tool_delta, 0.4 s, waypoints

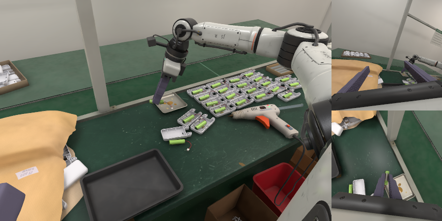R -23 450 641, -33 94 -1, 5 2 100, 14. L -192 206 82, -21 7 98, 88 -42 22, 128. Camera 520, 1 62 79, 100 -2 0

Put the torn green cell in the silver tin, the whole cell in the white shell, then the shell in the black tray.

R463557494508499478495 L500500500
